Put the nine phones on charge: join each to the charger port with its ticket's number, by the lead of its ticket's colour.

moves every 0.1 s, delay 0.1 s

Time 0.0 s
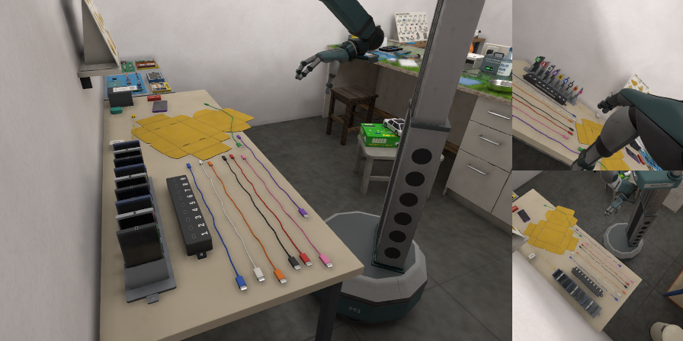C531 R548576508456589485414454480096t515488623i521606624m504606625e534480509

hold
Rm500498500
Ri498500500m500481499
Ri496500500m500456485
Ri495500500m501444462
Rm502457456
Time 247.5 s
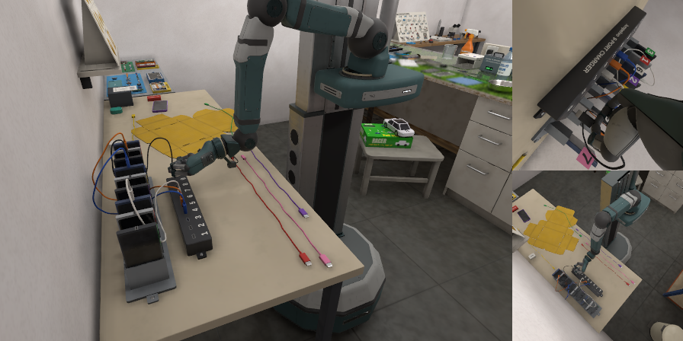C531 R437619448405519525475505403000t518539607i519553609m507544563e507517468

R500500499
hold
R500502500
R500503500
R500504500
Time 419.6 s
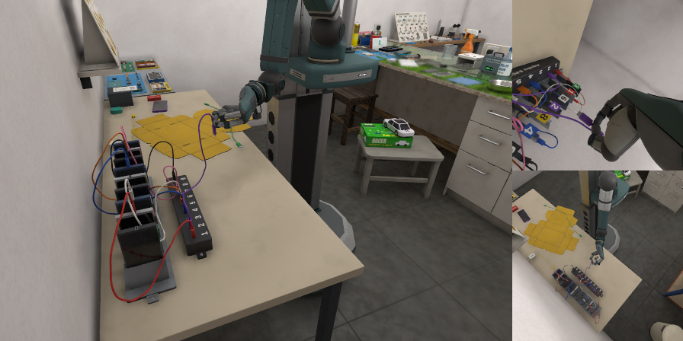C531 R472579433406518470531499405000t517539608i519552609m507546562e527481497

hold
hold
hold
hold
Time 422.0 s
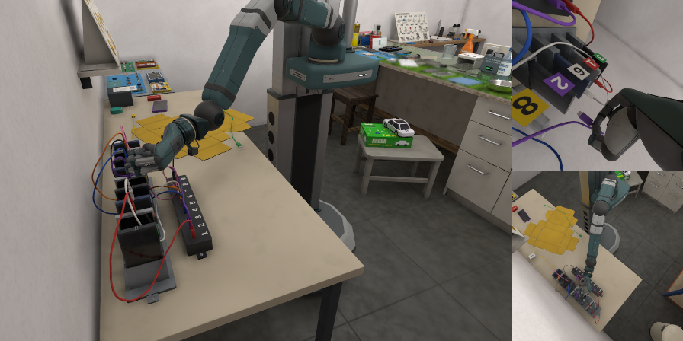C531 R429589394404515476525505403000t517539608i519553609m507545563e512514485

Rt505524481i506477480m500501498
Rt504520485i505480484
Rt503517489i504484488
Rt503516489
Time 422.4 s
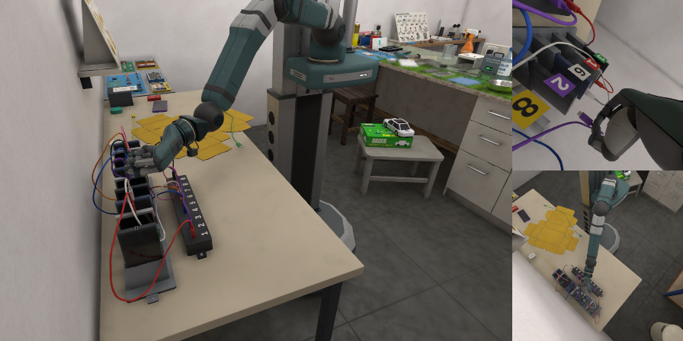C531 R429589394404515476525505403000t517539608i519552609m507546561e511515485

R501503501m500500501
R501507501500500500500
R500509501
R500508501
R500506501
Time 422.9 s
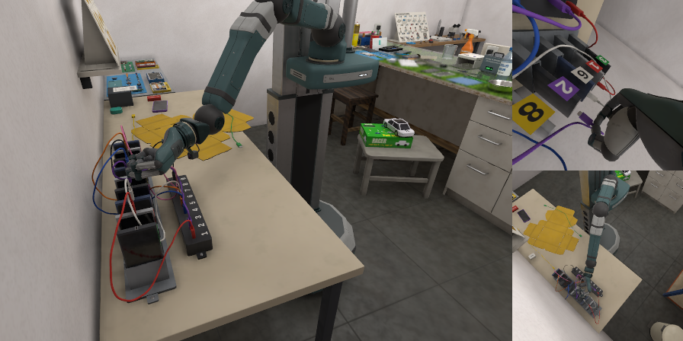C531 R429591394404515476525505403000t517539608i519552609m507546561e511517484

R500504500
R500504500
R500505500
Rt503518488i504483487m500499501
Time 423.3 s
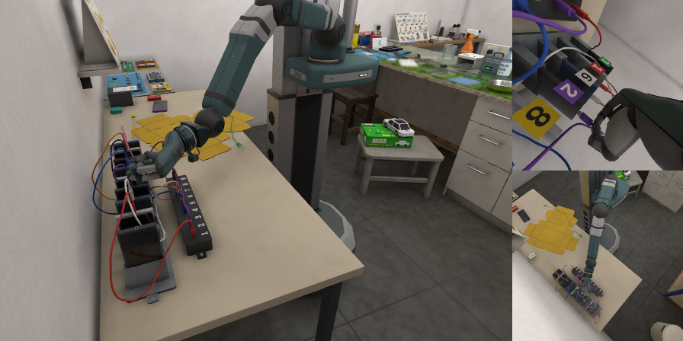C531 R429593394404514476525505403000t517539608i519552609m507546562e511518484

Rt504521485i505481484
Rt504523483i505478482
R501504501t505525480i506476479
Rt506528477i507475476
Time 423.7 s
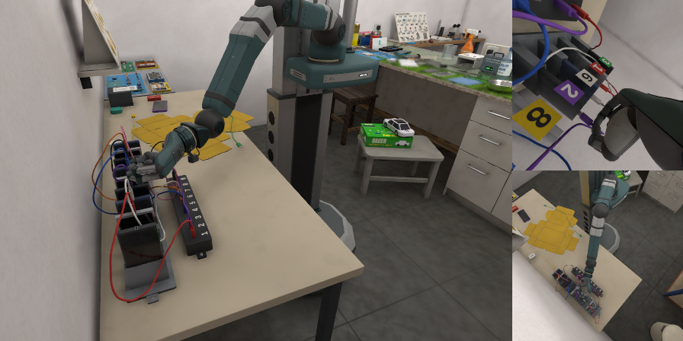C531 R429593394404514476525505403000t517539608i519552609m507545562e511519484

R500504500t506530474i507473473
hold
R500505501
R501508501
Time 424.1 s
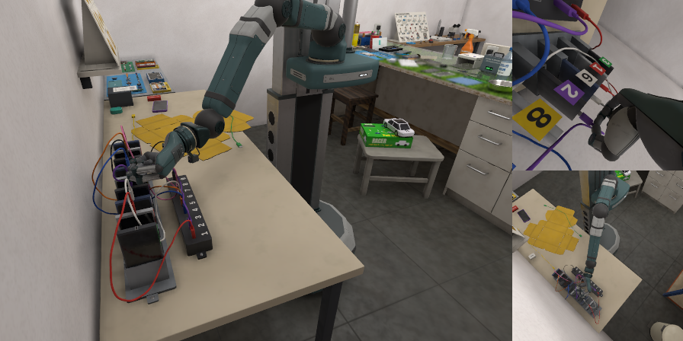C531 R429593394404514476525505403000t517539608i519553609m507545562e511519484

R501511501
R501513501
R500514502
R500515502
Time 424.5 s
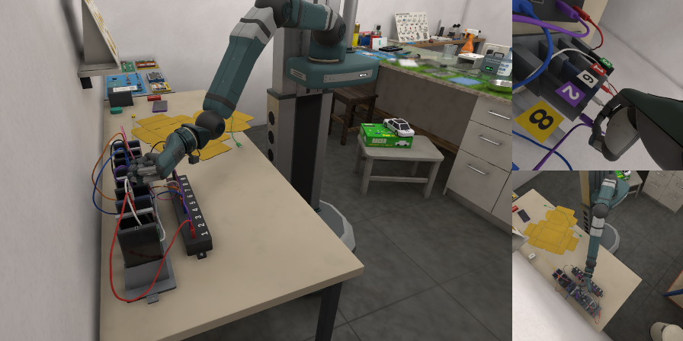C531 R429594395404514476525504403000t516540608i519553609m507545562e511520484

R500513501
hold
hold
R500507501501500500500
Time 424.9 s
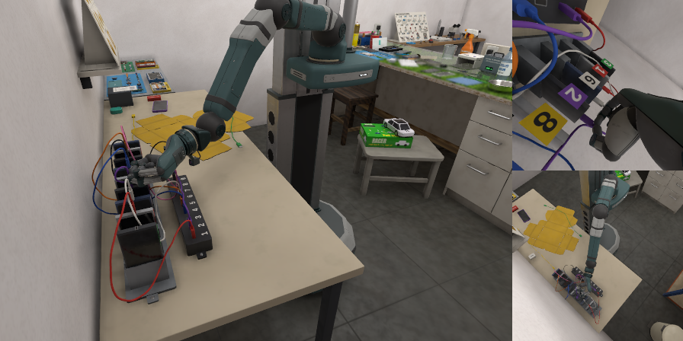C531 R429595395404514476525504403000t515540608i519553610m507545562e510521483

R500501501500500500500t508529474
R500499500t506522483i505479481m500500503
Rt504506493i501495493m499499506
Rt503494499i499508498m499499510
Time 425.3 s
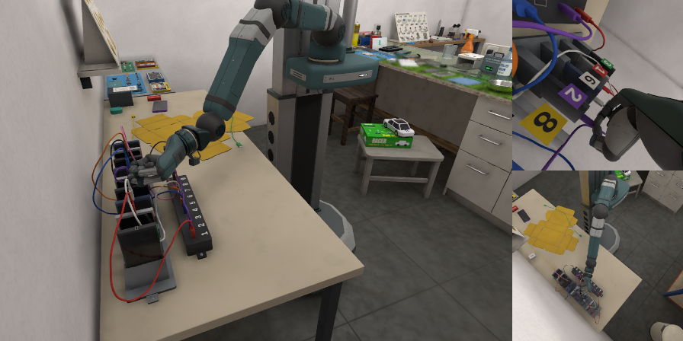C531 R429595395404514476525504403000t515540608i519553610m507545564e511520484

Rt503491500i499510498m499499509
Rt503490502i499510500m500500506
Rt500495500i499505501
Rt500499499i500501500
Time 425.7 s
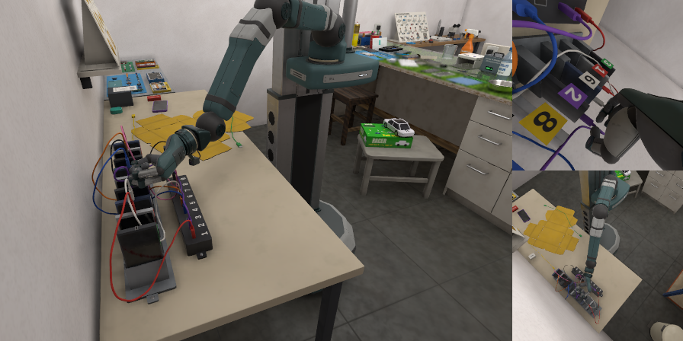C531 R429595395404514476525504403007t518531607i518563607m506543574e511520484

Ri500499500
R502500501t500501500i500499500
R506499504
R516494511500499500500
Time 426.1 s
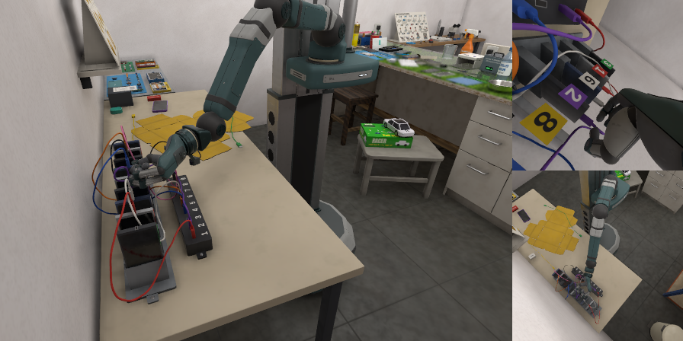C531 R430595395404514476525504403007t518531606i518563608m506543574e511519484

R525490519499499498500
R533490529498500492500
R536494536496502485500
R534501539495504478500
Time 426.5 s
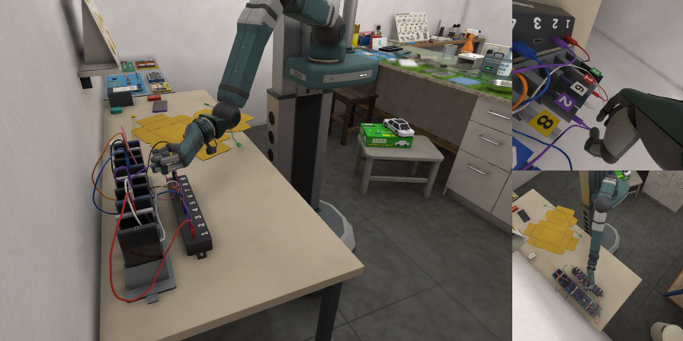C531 R444592407406524476525498403006t518532607i518563608m506543574e515503487

R531508538494506474500
R529511537493508473500
R527511537493510473500
R525511536494511473500
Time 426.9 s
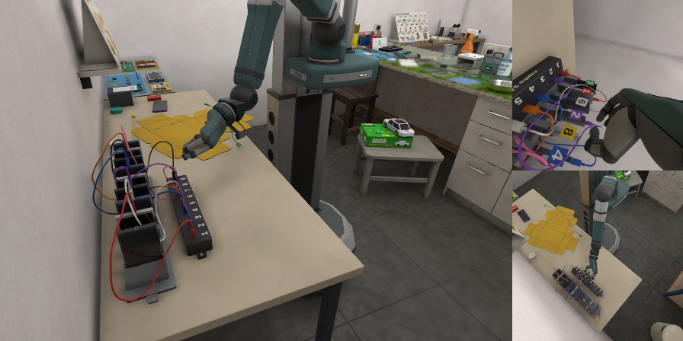C531 R457597423419556481510482402006t518532607i518563608m506543574e519491493

R522512534494512473500
R517513532494514474500
R512512530494515475500
R508511527495516476500
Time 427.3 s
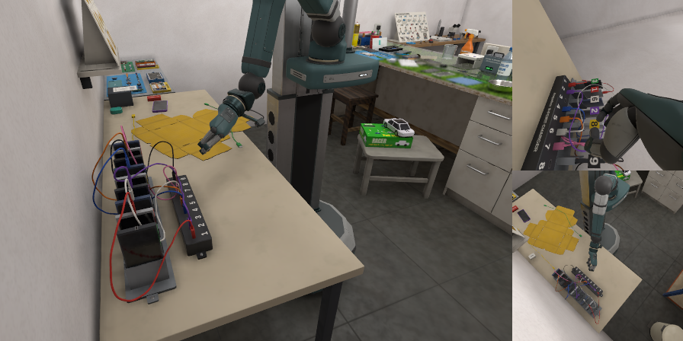C531 R466603437443582489482475405006t518532607i518563608m506543574e521484499

R504512525495517477500
R500512524495518478500
R497512522495519479500
R494512521495520479500
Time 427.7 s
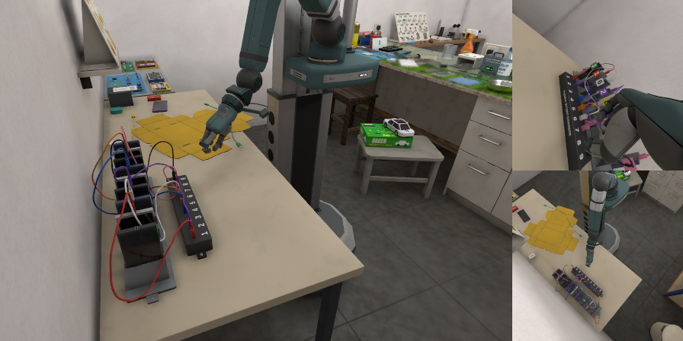C531 R468608446467594493454478414006t518532607i518563608m506543574e519483502

R492512520495521480500
R490512519495521481500
R490512519495522482500
R490512519496521483500
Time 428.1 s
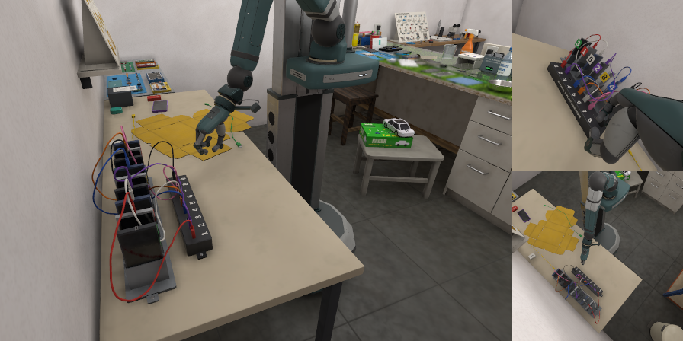C531 R465613454494600492425491435006t518532607i518563608m506543574e516483505

R491510517496519486500
R492508514497516489500
R494506510498512492500
R497503505499506496500
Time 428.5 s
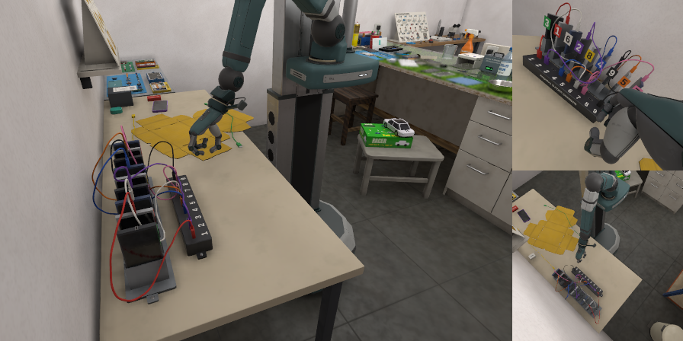C531 R463618461512598486409506459006t518532607i518563608m506543574e511486507

R499501502
hold
hold
B499500500
B492500500
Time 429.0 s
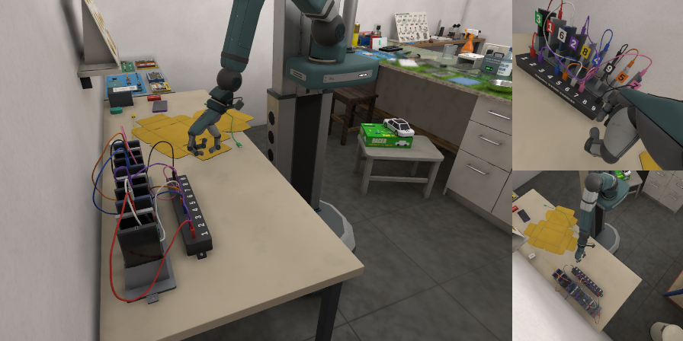C531 R462618461513598486408506460006t518532607i518563608m506543574e511486508

B479500500
B464500501
B452500501
B444500500
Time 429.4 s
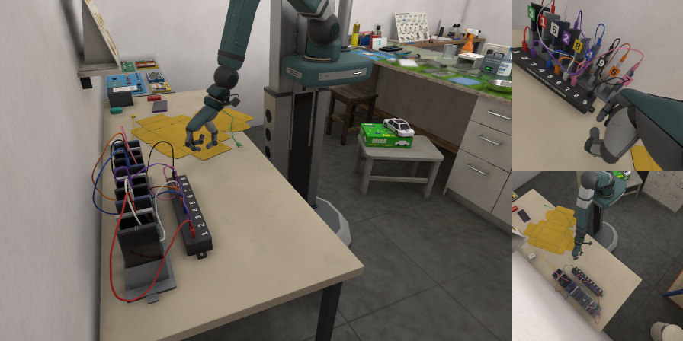C531 R457618474513598486409506460006t518532607i518563608m506543574e505486520

B441500500
B443500500
B449500500
B459500500
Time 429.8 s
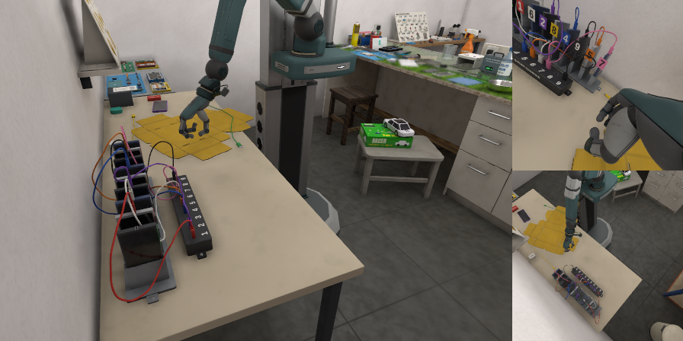C531 R447618497513598486408506460006t518532607i518563608m506543574e496486543

B471500501
B486500500
hold
hold
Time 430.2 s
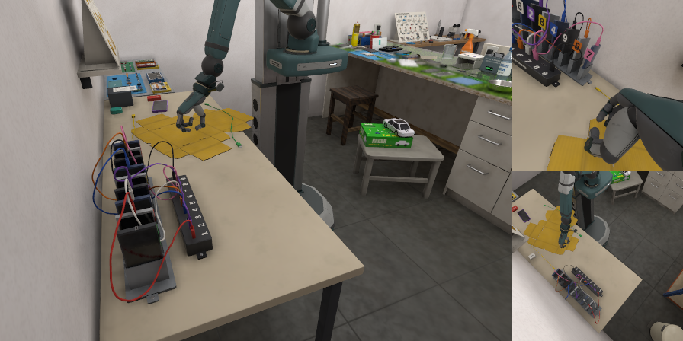C531 R445618504513598486409506460006t518532607i518563608m506543574e493486550

R500500500
hold
hold
hold
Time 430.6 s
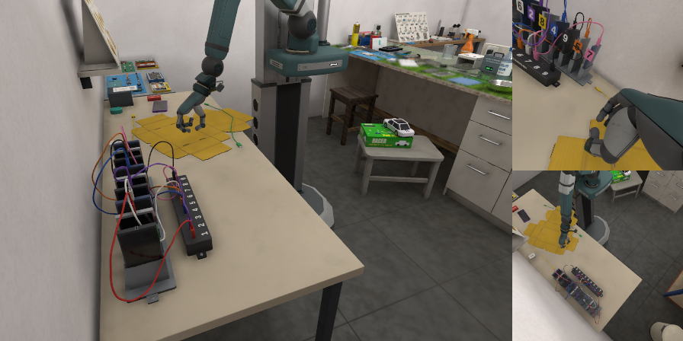C531 R445618504513598486409506460006t518532607i518563608m506543574e493486550

hold
hold
R488503495500501500500
R475506489
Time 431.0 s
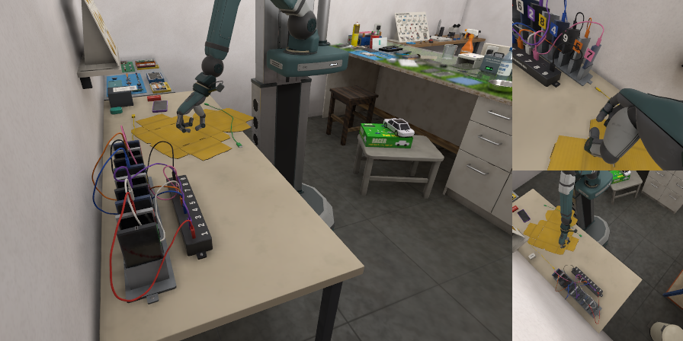C531 R443618503513598486408506461006t518532607i518563608m506543574e492487549

R465508485500502500500
R459509483500502500500
R456510482500502500500
R455511482500502500500
